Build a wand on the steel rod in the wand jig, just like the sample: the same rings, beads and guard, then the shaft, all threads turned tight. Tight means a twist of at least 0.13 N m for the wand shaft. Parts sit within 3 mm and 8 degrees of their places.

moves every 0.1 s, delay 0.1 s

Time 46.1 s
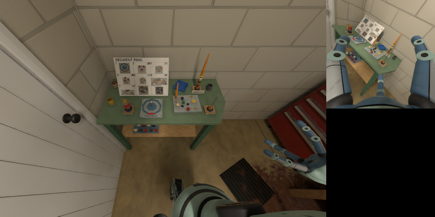C554 R605598284443507582582508556142t500418647i571541647m429541647e597518239

hold
B505501500
B516504500
B526507500
B526507500
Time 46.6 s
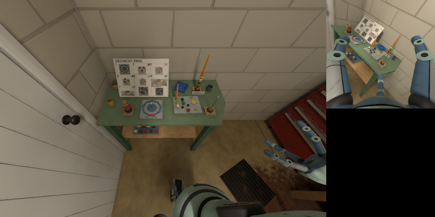C554 R605598285443507582582508556142t500418647i571541647m429541647e597518239

B515504500
hold
hold
hold
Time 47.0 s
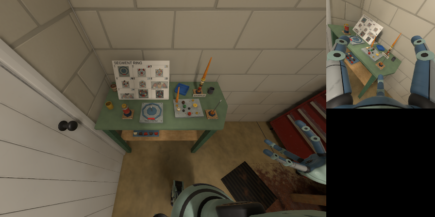C554 R604598285443507582582508556142t500418647i571541647m429541647e597518240

hold
hold
hold
hold
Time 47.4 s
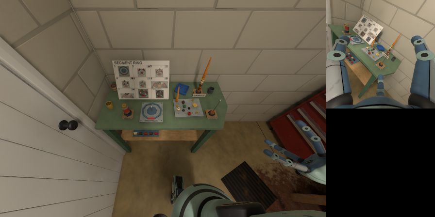C554 R605598284443507582582508556142t500418647i571541647m429541647e597518239

hold
hold
hold
hold
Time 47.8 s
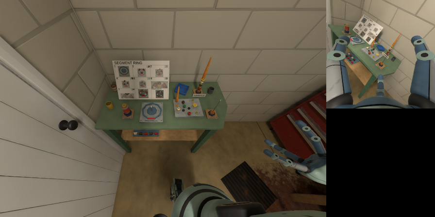C554 R605598284443507582582508556142t500418647i571541647m429541647e597518239

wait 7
R495502506t500509500i492495500m508495500
R490505514499500499500t500512500i490494500m510494500
R483507523495499496500t500511500i490495500m510495500
R477509531492498492500t500508499i491495499m509495499
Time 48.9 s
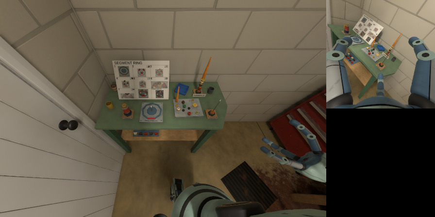C554 R602599287443508582582508556132t500426647i564537647m436537647e596517241

R473510535489498489500t500506500i491495500m509495500
R473511535488498488500t500505500i491494500m509494500
R473511535487498488500t500506500i490494500m510494500
R473510536487498488500t500507500i490494500m510494500
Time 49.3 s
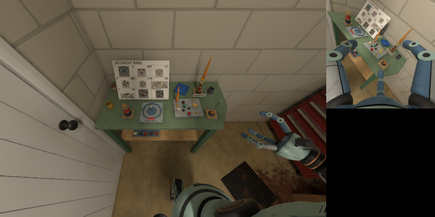C554 R590605304443531576581505559107t500435647i552530647m448530647e578511248

R473510536487498487500t500508500i490495500m510495500
R473510536487497487500t500508500i490494499m510494499
R474509535487498487500t500508500i490494495m510494495
R474510536487498487500t500508500i490494491m510494491
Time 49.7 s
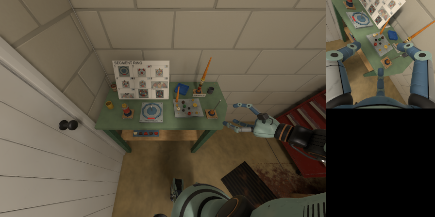C554 R580610318447553566579502561086t500444647i542524647m458524647e567508248

R473510535488498488500t500509500i488494487m512493487
R473510536487497488500t500511495i490494490m510494490
R472510537487497487500t500512492i490495494m510495494
R473510537488498487500t500512488i491495498m509495498
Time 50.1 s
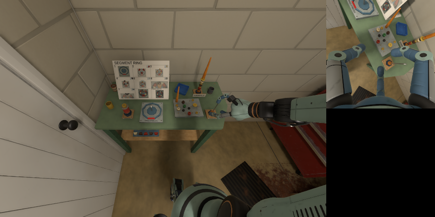C554 R569615333456574551577501564056t500455646i528516634m472516634e561508250

R472510537488498488500t500513490i495497500m505497500
R472512537488498488500t500510494i496497500m504498500
R474515537488497488500t500507497m502499500
R477519537488497488500t500505499
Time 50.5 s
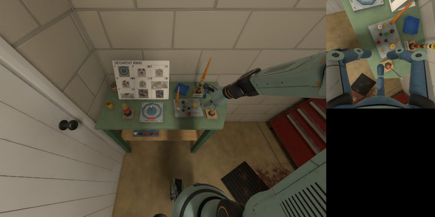C554 R557620349470589534574499567034t500471633i520512633m480512633e559511261

R482525534488498488500t500505500
R487530531488498488500t500502501
R492535529488498488500t500503500
R496538527488498488500
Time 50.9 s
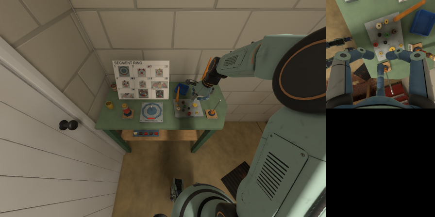C554 R550631364486598514571499571028t500476633i519511633m481511633e555523282

R498539524492498491500
R498538520495498495500
R499530511
R500522504500500499500
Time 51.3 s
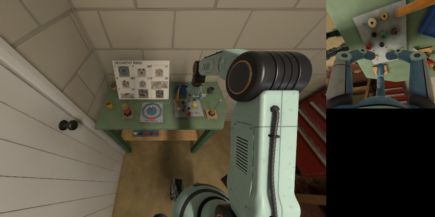C554 R549648374499600500568501573027t500478633i519511633m481511633e551540300

R501511501
hold
hold
R501506499
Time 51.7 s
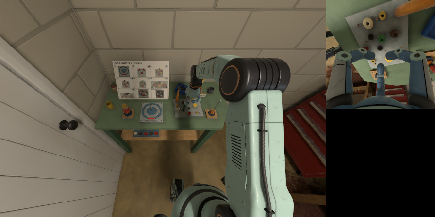C554 R549654375500600499568500573027t500478633i519511633m481511633e551544303

R503514498
R506522498
R507527498
R506527498
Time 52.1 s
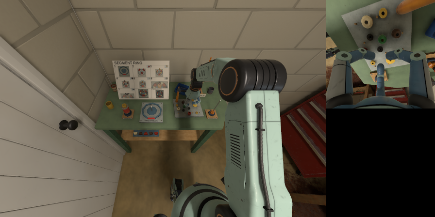C554 R550660375500600500568500573027t500478633i519511633m481511633e551546305

R503525499501500500500
R501520500
R500515500
R500508500
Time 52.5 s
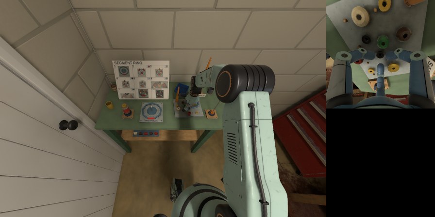C554 R552671374500600500568500573027t500478633i519511633m481511633e552551308

hold
hold
hold
R500501500
R500502500
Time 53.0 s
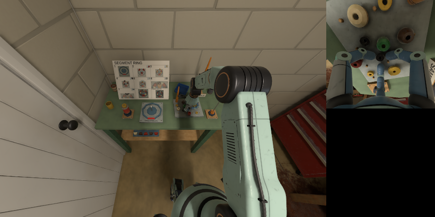C554 R552673374500600500568500573027t500478633i519511633m481511633e552553309

R500504500
R500504500
R500504500
R500504500
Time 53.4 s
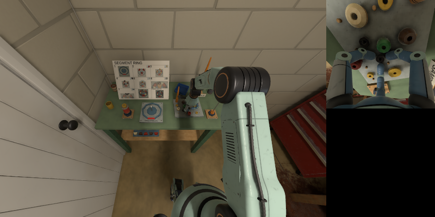C554 R552674374500600500568500573027t500478633i519511633m481511633e552553309

R500500500
hold
hold
hold
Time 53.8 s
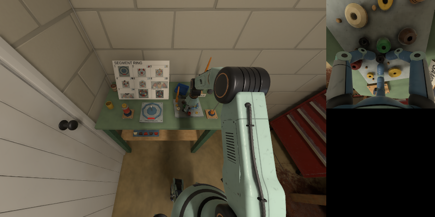C554 R552674374500600500568500573027t500478633i519511633m481511632e552553309

hold
hold
R500501500
R500502500
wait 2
Rt500504500i496498500m504497500
hold
Rt500504500i496498500
Rt500504500i496498500m504498500
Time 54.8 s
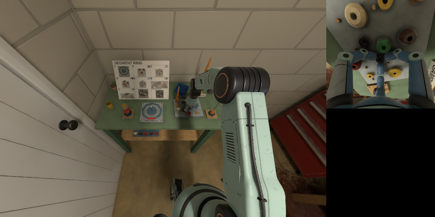C554 R552674374500600500568500573021t500481632i516509632m484509632e552553309

R500502500i496498500m504498500
Rt500504500i496498500m504498500
Rt500500499i498499499m502499499
Rt500502498i496498497m504498497
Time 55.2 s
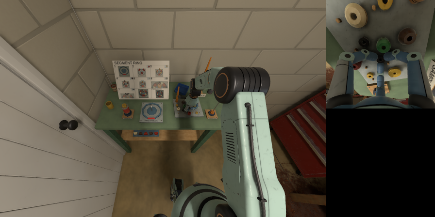C554 R552674374500600501568500573016t500484633i514508633m486508633e552553309

R500498500
R500490500t500503498i495497497m505498497
R501479499t500503499
R503469499
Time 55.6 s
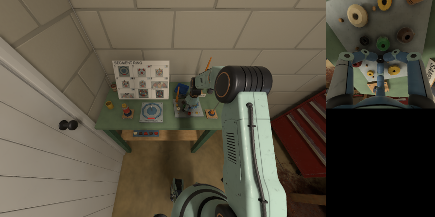C554 R552671374500600500568500573015t500484632i513508632m486508632e552552308

R509463497
R518460495
R525457494
R528457493
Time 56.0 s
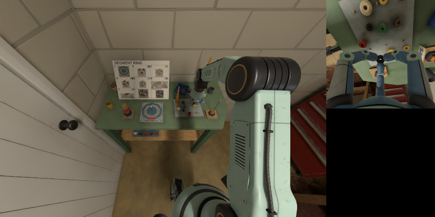C554 R558654373500600501568499573015t500484632i513507632m487507632e554543302

R530457492
R530457492499500500500
R532461492
R536467491
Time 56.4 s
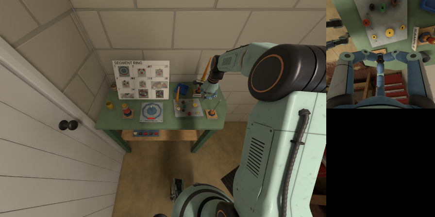C554 R571635369500600501568500573015t500484632i513507632m487507632e559533293

R540476490
R541486490
R537494491
R526498493
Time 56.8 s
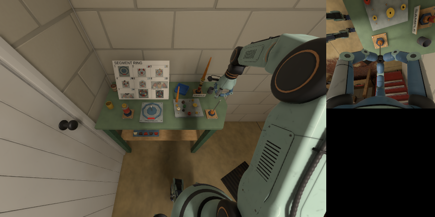C554 R588626364499600500568500573015t500484632i513507632m487507632e566529288

R515500496
hold
R501500500
R500500500
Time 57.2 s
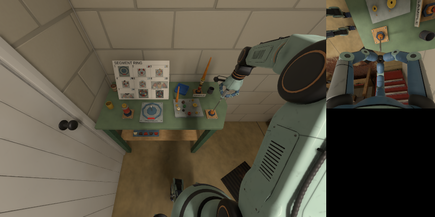C554 R594626363500600500568500573015t500484632i513507632m487507632e569528287

hold
R500504500
R499509500t500503498i496497498m504497498
R499513500
R499515500
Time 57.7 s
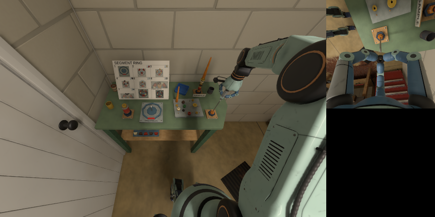C554 R594628363500600500568500573015t500484632i513507632m487507632e569529287

R499513500
R499511500
R500511500
R500512500
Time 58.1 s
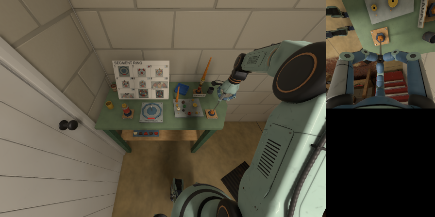C554 R593633363500600500568500573015t500484632i513507632m486507632e569531289

R500516500
R500524500
R500531500
R500533500
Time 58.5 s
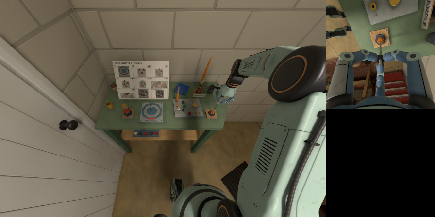C554 R593641363500600500568500573015t500484632i513507632m486507632e570534292

R500527500
R500520500
R500512499
hold
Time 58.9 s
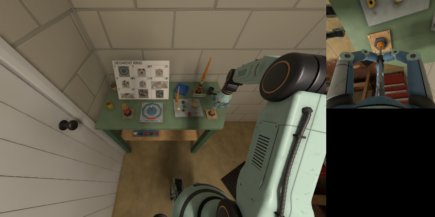C554 R593653363500600500568500573015t500484632i513507632m486507632e571539296

hold
hold
Rt500502499i498499499m502499499
Rt500499500i499500500m501500500
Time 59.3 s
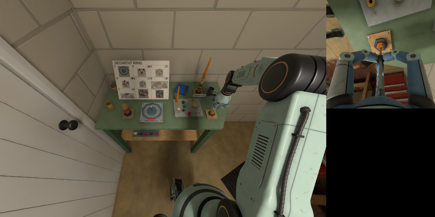C554 R593654362500600500568500573015t500484632i513507632m486507632e571539297

Rt500498500i502501500m498501500
Rt500496500i504502500m496502500
Rt500493500i507504500m493504500
Rm494504500
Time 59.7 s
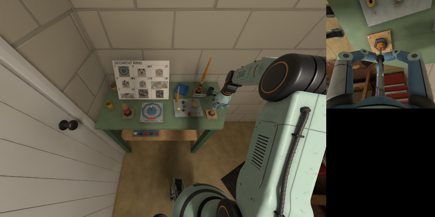C554 R593654362500600500568500573021t500481632i516509632m484508632e571539297

Rm496503500
Rt500499500m499502500
hold
hold
R500496500
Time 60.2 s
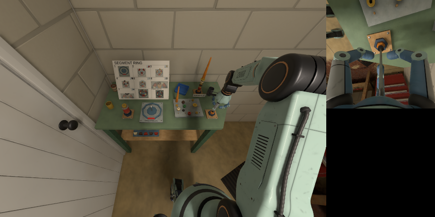C554 R593654362500600500568500573032t500476633i521512633m479512632e571539297

R500489500
R500479501
R500469501
R500461500
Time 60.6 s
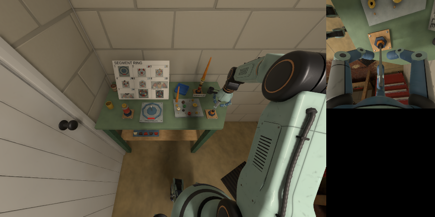C554 R593648363500600500568500573032t500476633i521512633m479512632e571537295

R499458499
R490465496
R476474491
R463484486
